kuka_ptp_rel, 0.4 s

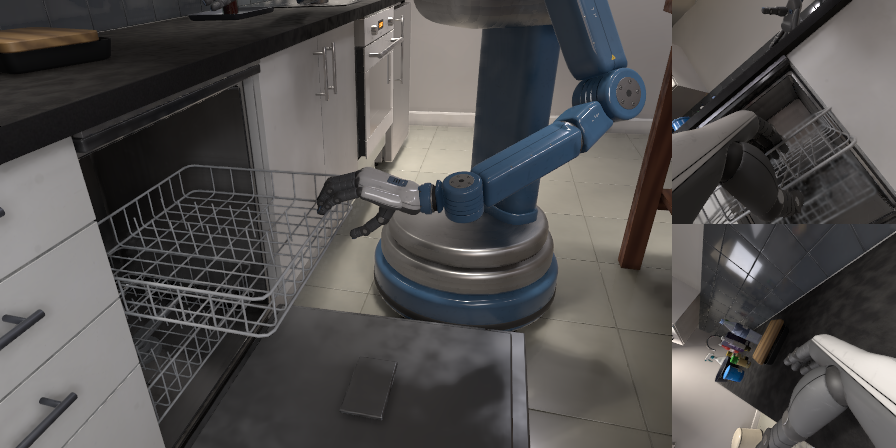R joints 54 51 -57 131 -147 46 -37, 680 -4 1057, 21 97 -14, 91 -24 -35, 136, tips 21 -15 175, 30 148 177, 6 149 178, -18 150 173, -40 147 146. L joints -23 20 12 95 118 -43 -103, 541 339 543, 60 -40 -70, -58 39 -72, 72, tips 21 -20 177, 30 -113 178, 6 -113 178, -18 -114 172, -39 -116 155. Torso joints 278. Camera 839 1301 1049, -25 -85 -46, -95 30 -5

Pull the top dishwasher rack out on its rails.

R: PTP_REL {A1 0.01, A2 -0.01, A3 -0.02, A4 -0.07, A5 0.03, A6 -0.04, A7 -0.03}
L: PTP_REL {A1 -5.34, A2 0.02, A3 5.15, A4 0.59, A5 3.56, A6 -4.88, A7 -2.79}
L: GRIP(71.9)
